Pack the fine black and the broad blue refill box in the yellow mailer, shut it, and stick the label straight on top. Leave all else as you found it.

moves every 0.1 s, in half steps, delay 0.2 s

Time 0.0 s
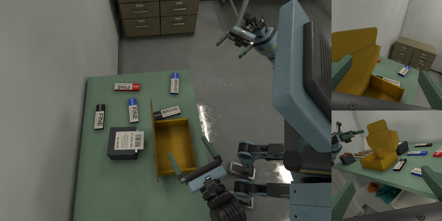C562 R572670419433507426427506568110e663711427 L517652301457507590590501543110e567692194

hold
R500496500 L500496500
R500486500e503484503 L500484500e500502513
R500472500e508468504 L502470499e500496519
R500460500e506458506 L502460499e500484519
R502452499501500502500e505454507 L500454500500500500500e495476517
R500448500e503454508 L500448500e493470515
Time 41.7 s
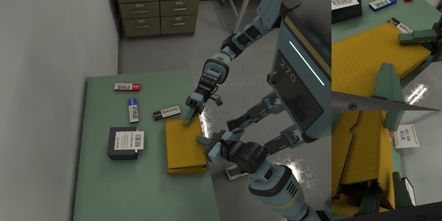C562 R522690333454527416475405483028e587688444 L532682318442564551566500575000e618670240

R513492525515496501500
R512488528502498499500
R511484530493502498500
R509482537483504500500
R507480544477506500500 L502504499
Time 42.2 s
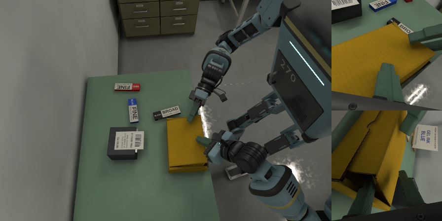C562 R526688338458546422479411459040e581684448 L532682318442564551566500575000e617670240

R505476556470508498500 L504516501
R502472561468508494492 L507528502500502500500
R493482541479512482500 L509534501
R483494512492514467482 L506536500
R478502497499516456500 L504532499
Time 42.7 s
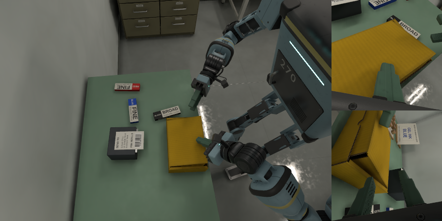C562 R527682352454529416474405481040e591680463 L533685318442564551566500575000e619671240

R477502495500518451460 L501526497
R478502497499518449500 L500516500
R478502499499518449500 L498500501e494494496
R478502499499518449500 L494472500501498497500
R480500498499518449500 L483446500507494495510
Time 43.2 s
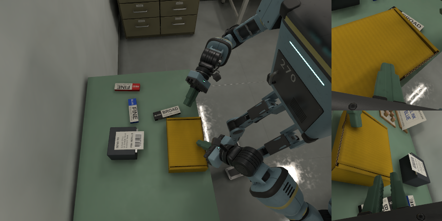C562 R522682353456544422437423492006e588684455 L534693318443564551567500575000e623673241

R480498498499518448500 L448450501519482487509
R482500498499518448500 L415466500531470481513
R480500497500518447500 L406476499536464477500
R480498498499516449500 L414482496538462476507
R484498497499516454500e467494461 L426486494538460476500
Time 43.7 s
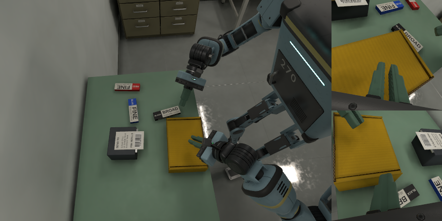C562 R517682353470562428407463507000e577685443 L523683318442562552556484582014e613672244

R489498498499514462500 L436490493536460477507
R493498498501508478500 L447494493536462477500
L453498493536462477506
L461502492538462476500
L468506492538462476503
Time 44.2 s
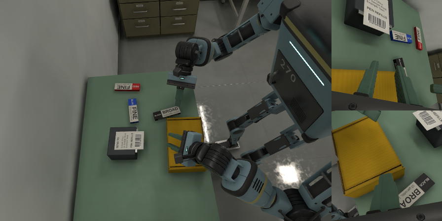C562 R513681352486571431402500520000e569683435 L503679317437558552516444582028e602675257

R500500500500500500500 L471510491536460477500
L475514494536462477500
L477518495536462477500
L477522495536462477500
L480526497536462477500
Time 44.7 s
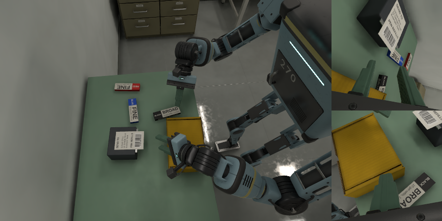C562 R513681352486571431402500520000e568683435 L494681315432555549474420554037e600679268

L481528500536462477500
L482530502534464477500
L482526502529470481500
L490516501518482490500
hold
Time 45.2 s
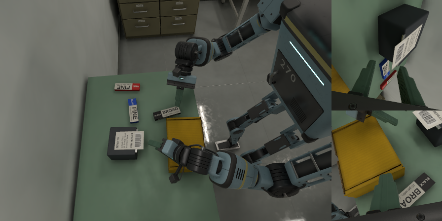C562 R513681352486571431402500520000e568683435 L488689314429556543443419510037e599683280

hold
hold
L485500505498500501497
L472500512500500500496
L467500516
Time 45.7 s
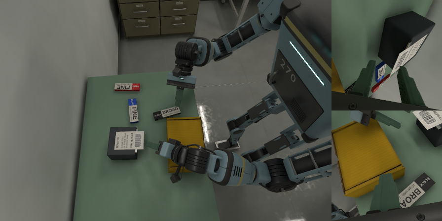C562 R513681352486571431402500520000e568683435 L487691314428556542439421499037e599683284

L469502515
L469500515
L470498513498500501481
L477486506
L486478503
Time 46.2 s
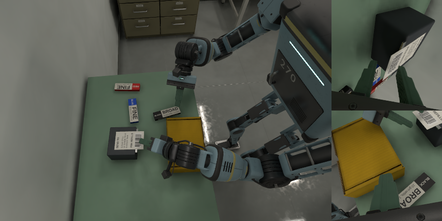C562 R513681352486571431402500520000e568683435 L478691318428556542439421499033e592679287

L494482500
L496496501502500499485
L498500501
hold
hold
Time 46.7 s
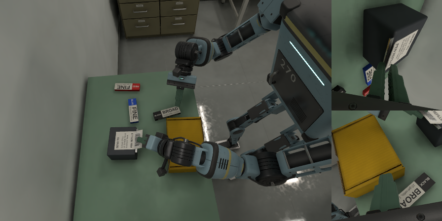C562 R513681352486571431402500520000e568683435 L475688319428556542438421499002e589676288

L511498500
L522486501498500501500
L532474499498500511500
L538470499500502525500
L542472500501502534500
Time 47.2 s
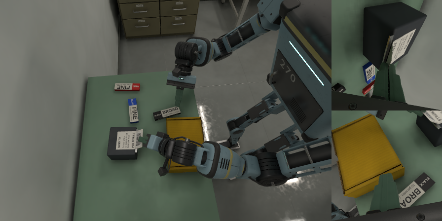C562 R513681352486571431402500520000e568683435 L477686319428555541439421499000e590677287

L543472502500500536500
L541470502499500539500
L543472502499500539500
L534478501499500528500
L515490501500500513500
